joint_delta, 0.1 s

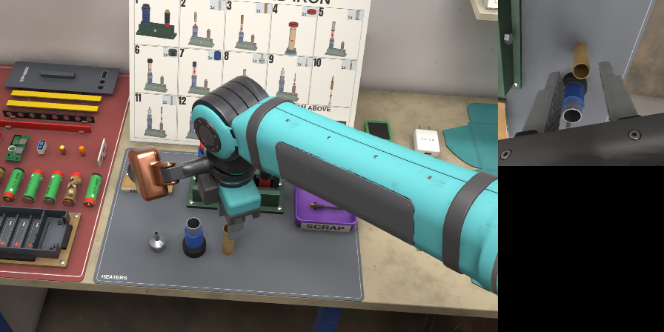R joints -7 4 105 0 71 -67, 679 71 89, 0 0 -100, -96 28 0, 36. Camera 291 373 814, 49 -42 -77, -60 -80 5

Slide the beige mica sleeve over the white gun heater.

R500502505500493501500
